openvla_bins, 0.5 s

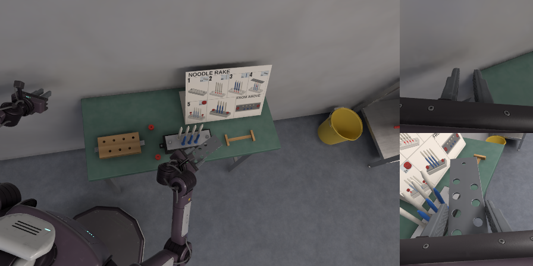R -13 97 1177, 52 -25 82, 62 77 -16, 58. L -629 -163 1128, 8 -48 87, 96 28 6, 21. Base. Camera 1334, 16 -33 -93

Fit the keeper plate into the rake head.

131 95 139 116 150 194 111 128 128 128 128 128 128 48 128 128 128
